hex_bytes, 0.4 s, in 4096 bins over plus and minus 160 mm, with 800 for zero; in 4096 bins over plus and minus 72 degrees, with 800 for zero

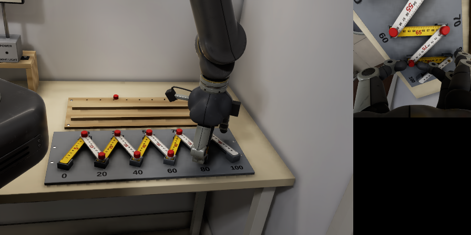R 113 492 694, 2 100 5, 29 -5 96, 23, tips 0 -25 157, 30 108 169, 0 22 160, -30 112 168. Camera 520, 5 50 86, 100 -10 0

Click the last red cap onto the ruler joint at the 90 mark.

A0D9547008028077C3D848008008008008887A08008008008008527B5
